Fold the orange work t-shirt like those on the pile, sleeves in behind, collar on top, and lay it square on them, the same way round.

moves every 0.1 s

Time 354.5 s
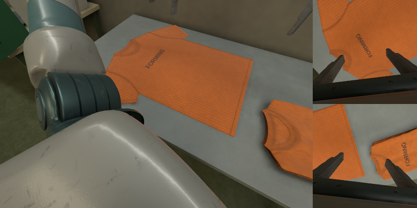C556 R610555339500600500562500421128e609501254 L503559409500600500561500421128e427514377 E552556

R500499498 L500499498
E491500
E468499
E436499
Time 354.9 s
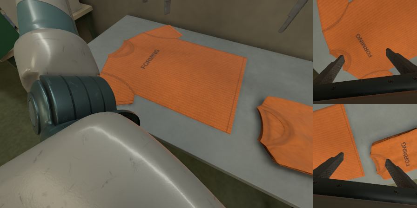C556 R602555346500600500567500426128e607501262 L491559408500600500567500426128e417514371 E548556

E403498
E377497
E361497
L500498499 E360497
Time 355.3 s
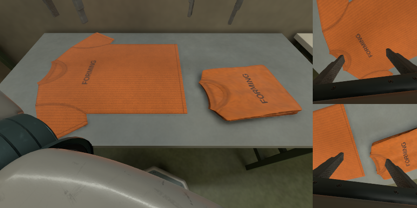C555 R532555383500600500595500469128e578502312 L404559381500600500595500469128e359514313 E518556

E372498
E396498
E431499
hold
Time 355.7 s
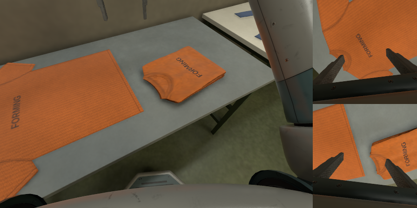C555 R470555384500600500600500509128e540502337 L353559332500600500600500509128e339514251 E495555

hold
hold
hold
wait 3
R501497499 L501497499
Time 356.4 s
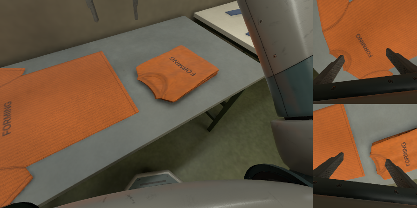C555 R462555382500600500599500514128e535502339 L348559324500600500599500514128e338514243 E492555

R501491499e497494500 L501491499e500492502
R501483498e497486500 L502482499e500483502
R501474498e497478500 L502474499e501475502
R502468498e495474499 L502467498e501471503
